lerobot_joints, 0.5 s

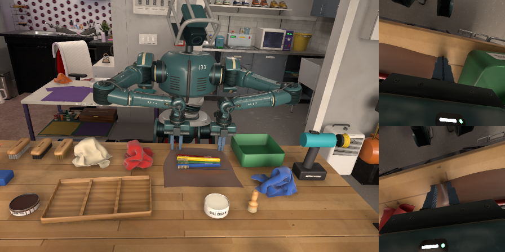R joints 85 26 -99 122 80 -83 97, 322 -48 13, 1 0 -100, 0 100 0, 24. L joints 87 48 -101 131 79 -82 84, 319 156 13, 0 1 -100, 1 100 1, 2. Torso joints 392. Base. Camera 1350 -55 604, -90 5 -43, 3 100 6
{"right_j1.pos": 85.1, "right_j2.pos": 25.6, "right_j3.pos": -98.7, "right_j4.pos": 121.7, "right_j5.pos": 80.0, "right_j6.pos": -83.3, "right_j7.pos": 97.2, "right_grip.pos": 22, "left_j1.pos": 86.7, "left_j2.pos": 48.2, "left_j3.pos": -101.3, "left_j4.pos": 131.3, "left_j5.pos": 79.3, "left_j6.pos": -81.6, "left_j7.pos": 83.7, "left_grip.pos": 2, "t1.pos": 392.4, "forward.pos": 0.0, "left.pos": 0.0, "turn_left.pos": 0.0}

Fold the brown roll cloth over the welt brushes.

{"right_j1.pos": 84.8, "right_j2.pos": 24.7, "right_j3.pos": -99.0, "right_j4.pos": 121.0, "right_j5.pos": 79.7, "right_j6.pos": -83.2, "right_j7.pos": 97.5, "right_grip.pos": 15, "left_j1.pos": 86.4, "left_j2.pos": 48.1, "left_j3.pos": -101.5, "left_j4.pos": 131.1, "left_j5.pos": 79.2, "left_j6.pos": -81.4, "left_j7.pos": 83.5, "left_grip.pos": 4, "t1.pos": 391.9, "forward.pos": 0.0, "left.pos": -0.2, "turn_left.pos": 0.0}
